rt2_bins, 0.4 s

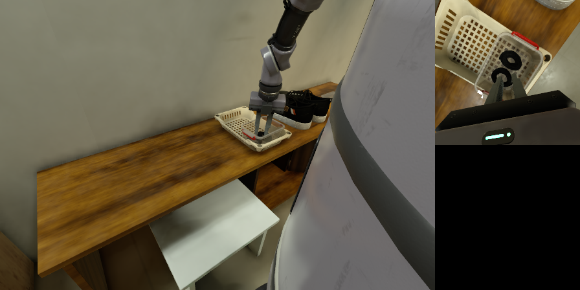R 530 -311 460, 8 -9 -99, -71 -70 0, 23. Camera 99 201 865, 65 -47 -59, -57 -82 3

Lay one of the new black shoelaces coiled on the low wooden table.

0 129 128 99 127 127 129 201
